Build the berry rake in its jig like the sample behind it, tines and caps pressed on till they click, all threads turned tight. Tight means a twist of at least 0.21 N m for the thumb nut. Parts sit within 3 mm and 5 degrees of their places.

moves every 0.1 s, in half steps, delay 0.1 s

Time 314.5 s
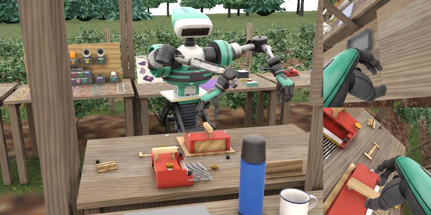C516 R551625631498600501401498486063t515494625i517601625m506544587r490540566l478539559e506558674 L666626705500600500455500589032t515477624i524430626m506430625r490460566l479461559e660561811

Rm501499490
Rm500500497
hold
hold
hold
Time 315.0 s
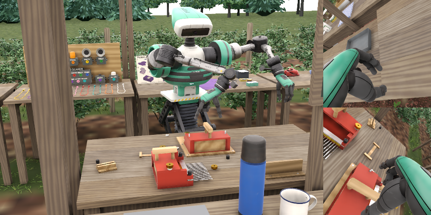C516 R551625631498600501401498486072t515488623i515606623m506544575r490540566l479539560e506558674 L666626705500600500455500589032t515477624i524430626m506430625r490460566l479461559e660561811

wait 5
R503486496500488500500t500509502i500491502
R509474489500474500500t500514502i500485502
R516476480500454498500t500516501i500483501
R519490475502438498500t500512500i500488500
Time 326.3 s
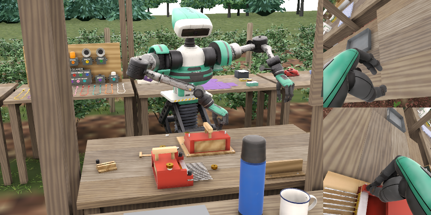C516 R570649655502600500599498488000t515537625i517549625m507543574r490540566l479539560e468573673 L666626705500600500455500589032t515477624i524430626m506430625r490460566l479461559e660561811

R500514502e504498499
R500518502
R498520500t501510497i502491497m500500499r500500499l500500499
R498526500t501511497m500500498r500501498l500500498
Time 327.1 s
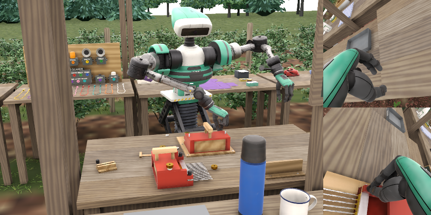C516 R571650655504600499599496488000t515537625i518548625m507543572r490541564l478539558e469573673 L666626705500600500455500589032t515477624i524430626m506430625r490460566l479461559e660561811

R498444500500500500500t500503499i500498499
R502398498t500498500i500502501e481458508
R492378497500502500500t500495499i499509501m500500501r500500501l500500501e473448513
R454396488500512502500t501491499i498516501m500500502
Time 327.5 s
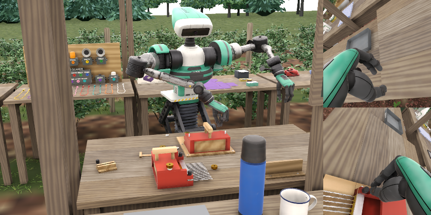C516 R571638654504600499599496488000t515536625i518548625m507543572r490541564l478539558e465567675 L666626704500600500455500589032t515477624i524430626m506430625r490460566l479461559e660561811

R418426472502522500500t500487499i497519500r500500502l500500502
R388470460502528500500t500486500i498518499r500499501
R377498455502530500500t500492500
R373518456502530502500t500498500e413518558
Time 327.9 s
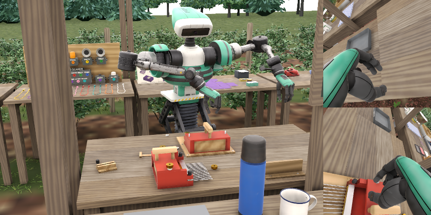C516 R554625649504600499596496474019t515522624i516568625m507543574r490540566l478539560e448566684 L666626705500600500455500589032t515477624i524430626m506430625r490460566l479461559e660561811

R376524457502532502500l501500500
R378526457500532502500
R378528457500532502500
R375528455502530502500
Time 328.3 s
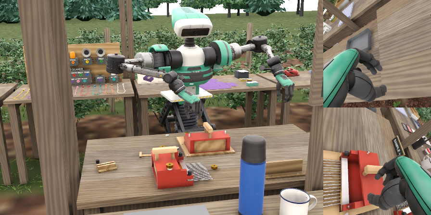C516 R529630640503600499588496453021t515522624i515572625m507543574r490540566l479539560e434571696 L666626705500600500455500589032t515477624i524430626m506430625r490460566l479461559e660561811

R375526455502530502500
R375526455500532502500
R377526455500532502500
R378528457500532502500
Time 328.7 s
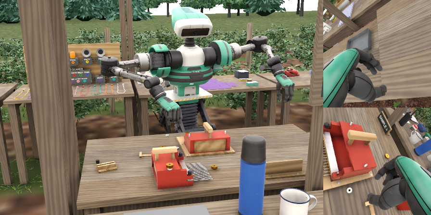C516 R504636632503600499576497435021t515522624i515572625m507543574r490540566l479539560e426576708 L666626705500600500455500589032t515477624i524430626m506430625r490460566l479461559e660561811

R378526457500530502500
R377526455500530502500
R377526455502532502500
R378528457502532502500
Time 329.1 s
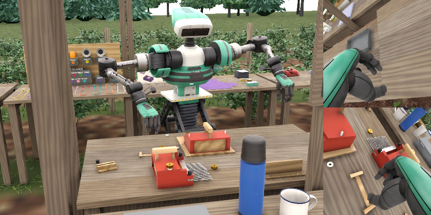C516 R480641623502600499561499421021t515522624i515572625m507543574r490540566l479539560e423577714 L666626705500600500455500589032t515477624i524430626m506430625r490460566l479461559e660561811

R378526457500532502500
R376526457498532502500
R375526455498532502500
R377528455500530502500
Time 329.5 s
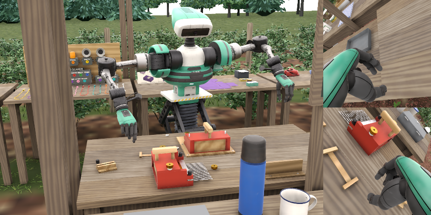C516 R455646615501600500542499409021t515522624i515572625m507543574r490540566l479539560e423577714 L666626705500600500455500589032t515477624i524430626m506430625r490460566l479461559e660561811

R380530457500530502500
R384538458500530500500
R394548463500528500500
R426556473500520502500
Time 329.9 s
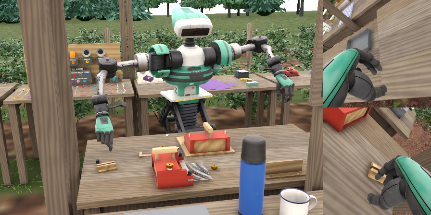C516 R431653607501600500522500402021t515522624i515572625m507543574r490540566l479539560e426578707 L666626705500600500455500589032t515477624i524430626m506430625r490460566l479461559e660561811

R460556483498512502500e523506459
R485538494
R496512497
hold
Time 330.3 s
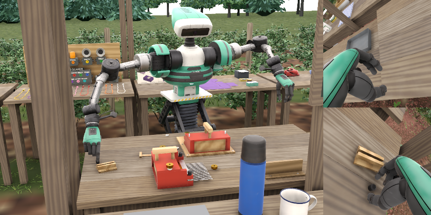C516 R423662604500600500514500401021t515522624i515572625m507543574r490540566l479539560e429579702 L666626705500600500455500589032t515477624i524430626m506430625r490460566l479461559e660561811

hold
R502500500
hold
hold
R502500500
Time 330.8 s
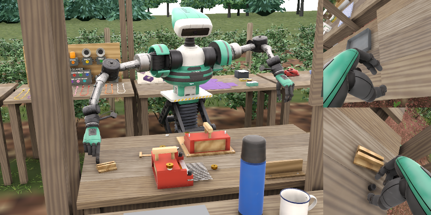C516 R423662604500600500514500401021t515522624i515572625m507543574r490540566l479539560e430579702 L666626705500600500455500589032t515477624i524430626m506430625r490460566l479461559e660561811

hold
R502500500
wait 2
R498504502t500505500i499495500
R496510502
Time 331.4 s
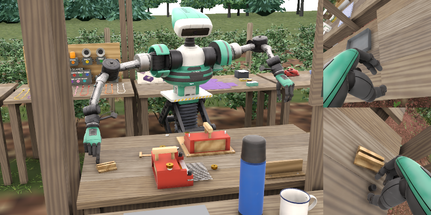C516 R423662604500600500515500401020t515522624i515572625m507543574r490540566l479539560e430579702 L666626705500600500455500589032t515477624i524430626m506430625r490460566l479461559e660561811

R496512501t500505500i500495500
R500510500t500504500i500494500
Rt500504500i501495500
Rt500504500i500495500
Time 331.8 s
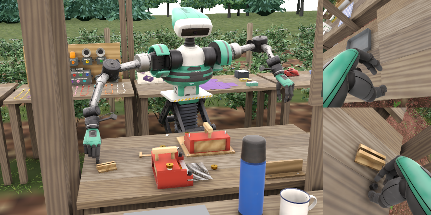C516 R423664604500600500515500401011t515528624i515565626m507543574r490540566l479539560e430579701 L666626705500600500455500589032t515477624i524430626m506430625r490460566l479461559e660561811

Rt500504500i501494500
Rt500504500
Rt500504500i501495500
Rt500503499i500497499
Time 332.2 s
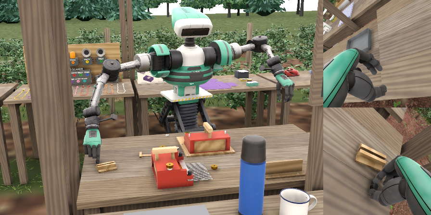C516 R423664604500600500515500401005t515532625i516560626m507543574r490540566l479539560e430579701 L666626705500600500455500589032t515477624i524430626m506430625r490460566l479461559e660561811

Rt501507498i501493497m500500498r500501499l500500498
Rt501511496i502489495m500500497r500500497
Ri502489496l501500497
Rt501512496i502489496m500500497r500500497
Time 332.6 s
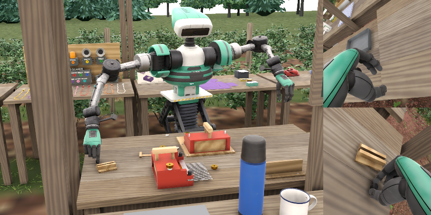C516 R423664604500600500515500401003t515533624i516558625m507543572r490540564l479539558e430579701 L666626705500600500455500589032t515477624i524430626m506430625r490460566l479461559e660561811

Rm500500497r500500497l501501497
Rm500500497
Ri501488496m500500497r500500497l500500498
R498498500m500500497r500501497l500500498
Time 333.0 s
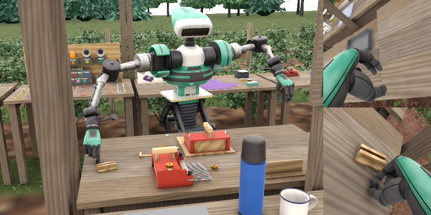C516 R423664604500600500515500401003t515533624i516558625m507543568r490540560l479540555e430579701 L666626705500600500455500589032t515477624i524430626m506430625r490460566l479461559e660561811

Rm500500497l500500498
Rm500500497r500501498l500501498
hold
Rt502512496m500501498r500501498l500501499
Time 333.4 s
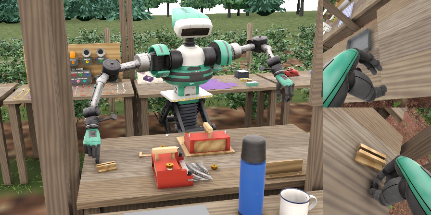C516 R422664604500600500515500401003t515533624i516558625m507544565r490541558l479540552e430579701 L666626705500600500455500589032t515477624i524430626m506430625r490460566l479461559e660561811

hold
R506486503500498500500
R515460508500494500500m500501499r499501499l500501499
R543442521500484500500
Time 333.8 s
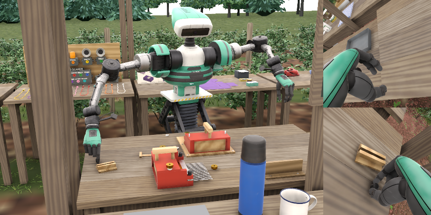C516 R424661604500600500516500401003t515533624i516559625m507545563r490542556l478541552e429578703 L666626705500600500455500589032t515477624i524430626m506430625r490460566l479461559e660561811

R579442536500470500500
R611452550500460500500
R624462555500456500500
R628470556500454500500
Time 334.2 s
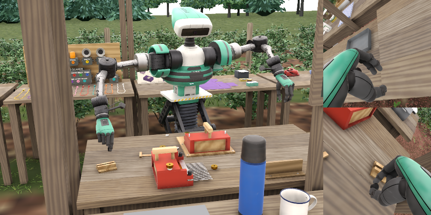C516 R443651613500600499539499408004t515533624i516559625m507545563r490542556l478542551e423577714 L666626705500600500455500589032t515477624i524430626m506430625r490460566l479461559e660561811

R628476556502452500500
R628476558502452500500e497504510
R630476558502452498500e500504502
R630476558500452498500e505504495
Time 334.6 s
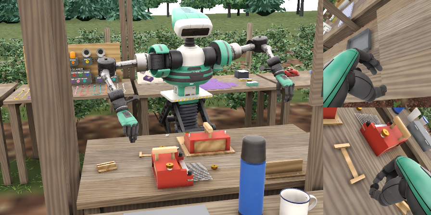C516 R468646624500600499566500425004t515534624i516559625m507545563r490542556l478542551e422578716 L666626705500600500455500589032t515477624i524430626m506430625r490460566l479461559e660561811

R630474558500452498500
R628474558502452500500
R628476558502452500500
R628478558502454500500
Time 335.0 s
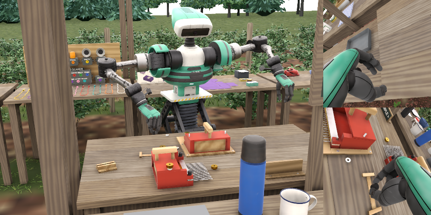C516 R494641635500600499587500450004t515534624i516559625m507545563r490542556l478542551e424577712 L666626705500600500455500589032t515477624i524430626m506430625r490460566l479461559e660561811

R628480558500454500500
R626494556500454500500
R622516553500456498500e547486429
R596540542502464498500e546490438
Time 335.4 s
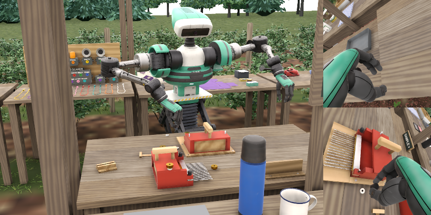C516 R519640646500600499598500479004t515534624i516559625m507545563r490542556l478542551e431575700 L666626705500600500455500589032t515477624i524430626m506430625r490460566l479461559e660561811

R558556525500480498500
R522554511500492500500
R504530503
Rt502510498i502490497r500501500
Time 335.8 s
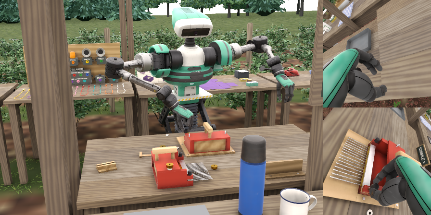C516 R527649649500600499599500489004t515534624i516558625m507545563r490542556l478542551e436575693 L666626705500600500455500589032t515477624i524430626m506430625r490460566l479461559e660561811

Rt501506499i501493498
Rt501504499i501495499m499499501r500500501l501500501
Rm499499502r500499502l501499501
R498502500500500498500l501499502
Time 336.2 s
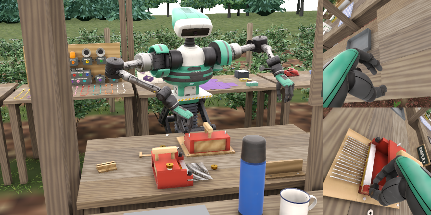C516 R527649649500600499599500489004t516533624i516559626m506545564r490542557l478542552e436575694 L666626705500600500455500589032t515477624i524430626m506430625r490460566l479461559e660561811

R498504502498500498500m500500502
R498506502498502498500
R500508502
R500510500
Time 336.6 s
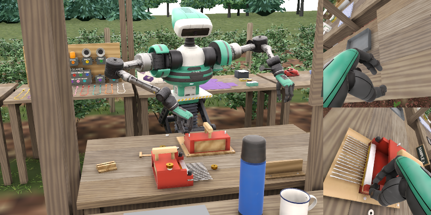C516 R526651649501600498599499488004t516533624i516559626m506544565r490542558l479541553e436575694 L666626705500600500455500589032t515477624i524430626m506430625r490460566l479461559e660561811

R500510500
R500508500
R500508500
hold
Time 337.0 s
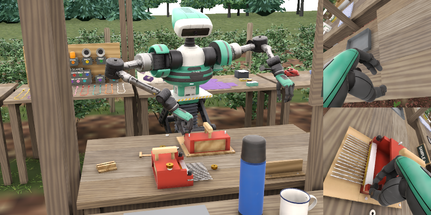C516 R527652649501600498599499488004t516533624i516559626m506544565r490542558l479541553e436576694 L666626705500600500455500589032t515477624i524430626m506430625r490460566l479461559e660561811

hold
hold
Rt500504499i500495498
Rt500501500i500498500
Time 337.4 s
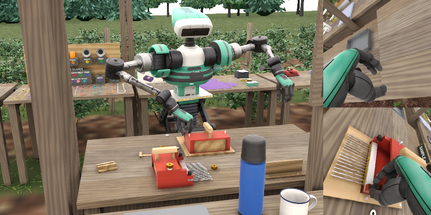C516 R527653649501600498599499488004t516533624i516559626m506545565r490542558l479541553e436576694 L666626705500600500455500589032t515477624i524430626m506430625r490460566l479461559e660561811

R500498500t500499500i500501500
R500496500t500499500i500501500
R500490500t500498500i500502500
R500484500t500497500i500503500
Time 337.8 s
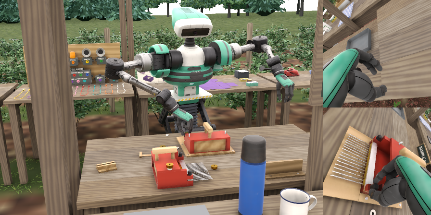C516 R527652649501600498599499488007t516531624i516561626m506545566r490542558l479541553e436576694 L666626705500600500455500589032t515477624i524430626m506430625r490460566l479461559e660561811

R500480498t500495500i499506500m500500501r500500501l500500501
R499480496t500497500m500500502r500498503l500498503
R499488496r500497504
Rm500498505r500498504l501499503
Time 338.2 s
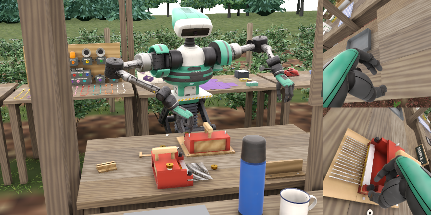C516 R527649649501600498599498488013t516527624i515566626m506545567r490540561l478539555e436575694 L666626705500600500455500589032t515477624i524430626m506430625r490460566l479461559e660561811

Rr500500502l501499502
R500500500m500500505r500500502l500500502
Rm500500502r500500502l500500502
Rt500505500i501493499m500501503r500501503l500500502
hold
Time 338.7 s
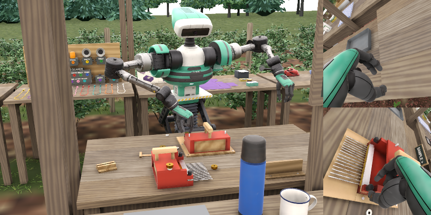C516 R526649649501600498599499488013t516527624i515567626m506543572r490539564l478539558e436575694 L666626705500600500455500589032t515477624i524430626m506430625r490460566l479461559e660561811

Ri500494500
Rt499504500i500496500
Rt499504500i500496500
Ri501495500
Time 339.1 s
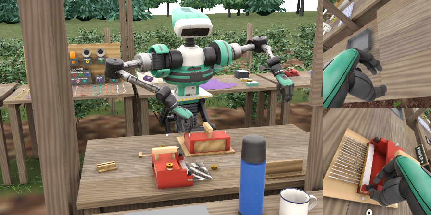C516 R526649649501600498599499488004t515533624i516559625m506544574r490540566l478539559e436575694 L666626705500600500455500589032t515477624i524430626m506430625r490460566l479461559e660561811

Rt500504500i501495500
Rt500504500i500495500
Rt500504500i500495500
Rt500504500
